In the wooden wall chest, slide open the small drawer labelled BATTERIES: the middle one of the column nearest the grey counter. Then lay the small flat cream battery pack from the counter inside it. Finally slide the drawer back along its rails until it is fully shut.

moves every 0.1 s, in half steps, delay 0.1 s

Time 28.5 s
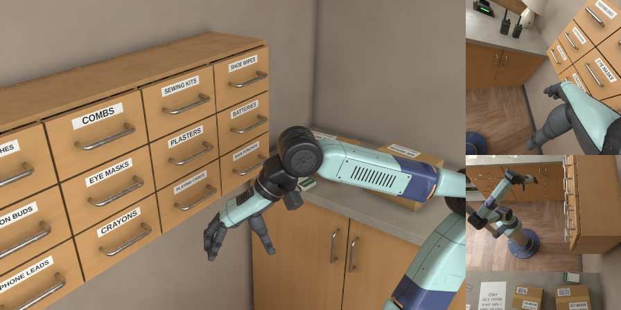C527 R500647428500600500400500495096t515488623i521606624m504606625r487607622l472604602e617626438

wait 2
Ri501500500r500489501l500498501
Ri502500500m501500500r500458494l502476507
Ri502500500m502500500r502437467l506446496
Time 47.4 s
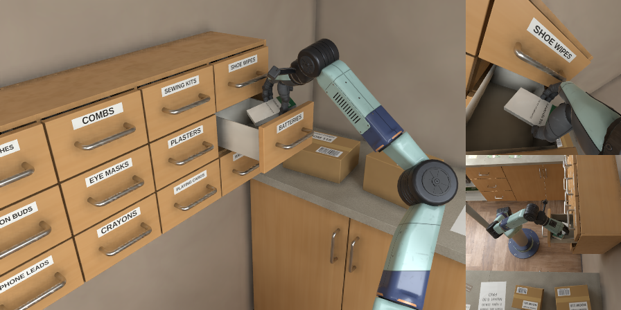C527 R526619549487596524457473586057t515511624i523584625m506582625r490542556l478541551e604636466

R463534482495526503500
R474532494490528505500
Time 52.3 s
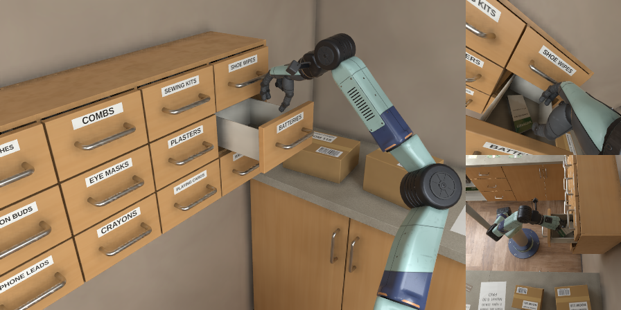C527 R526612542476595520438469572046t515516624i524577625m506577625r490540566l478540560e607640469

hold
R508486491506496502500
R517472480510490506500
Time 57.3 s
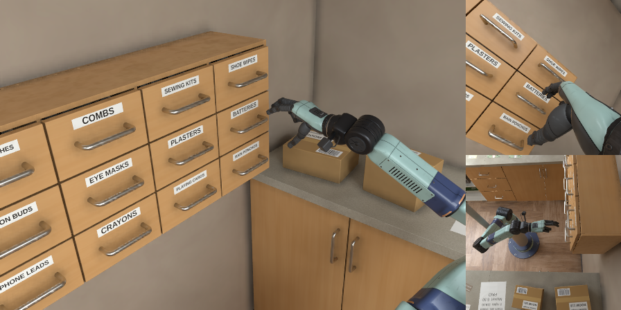C527 R530628533441561553454421541091t515494624i524600625m506600626r490540566l478540560e645669456

hold
Ri500499500
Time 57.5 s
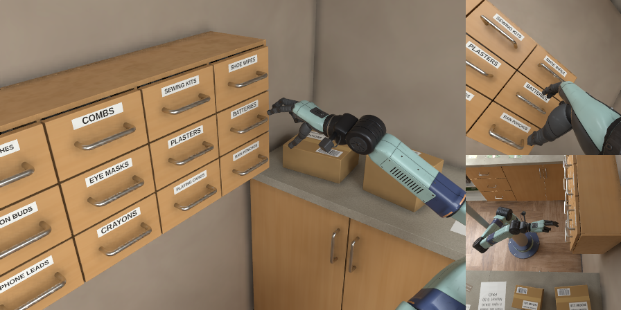C527 R531628532441561553454421541091t515494624i524600626m506600626r490540566l478540560e646669456

hold
hold
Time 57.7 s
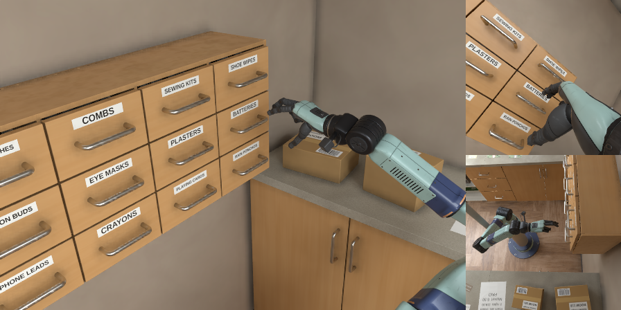C527 R531628532441561553454421541090t515494624i524599626m506600626r490540566l478540560e646669456

hold
hold
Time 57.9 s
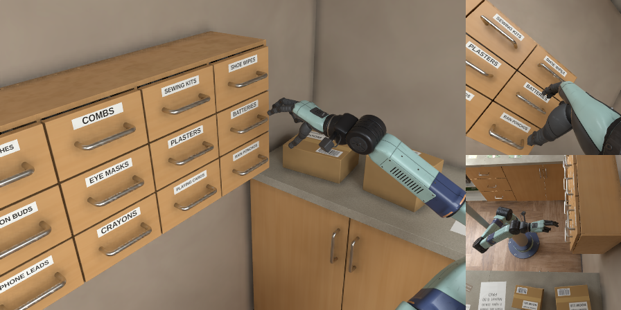C527 R531628532441561552454421541090t515494624i524599626m506600626r490540566l478540560e646669456

hold
hold
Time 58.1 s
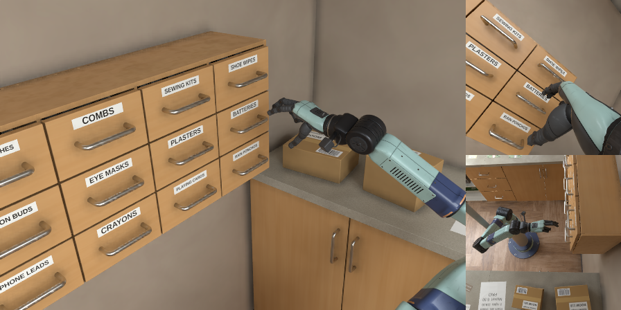C527 R531628532441561552454421541090t515494624i524599626m506600626r490540566l478540560e646669456

done
